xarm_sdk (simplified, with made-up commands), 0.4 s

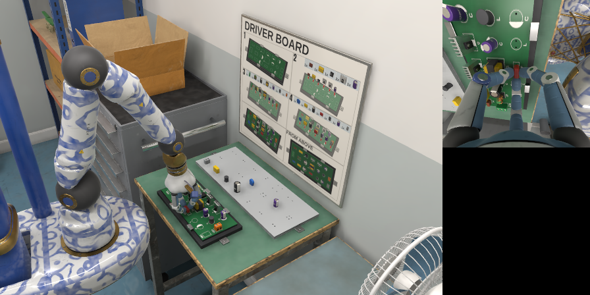R 352 28 35, 12 3 -99, -94 34 -10, 10, tips 0 -13 146, 12 7 146, -10 6 146. Base. Camera 92 -901 879, 32 77 -55, 92 -38 -1
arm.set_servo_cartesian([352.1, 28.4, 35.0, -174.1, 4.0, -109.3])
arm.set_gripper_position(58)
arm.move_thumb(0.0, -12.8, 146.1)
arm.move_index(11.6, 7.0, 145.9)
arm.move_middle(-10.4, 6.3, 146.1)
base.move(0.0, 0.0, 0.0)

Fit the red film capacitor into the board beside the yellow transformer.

arm.set_servo_cartesian([352.1, 28.5, 30.8, -174.1, 4.0, -109.3])
arm.set_gripper_position(0)
arm.move_thumb(0.0, -10.0, 144.9)
arm.move_index(9.6, 4.0, 144.9)
arm.move_middle(-7.8, 4.9, 145.0)
base.move(0.0, 0.1, 0.0)
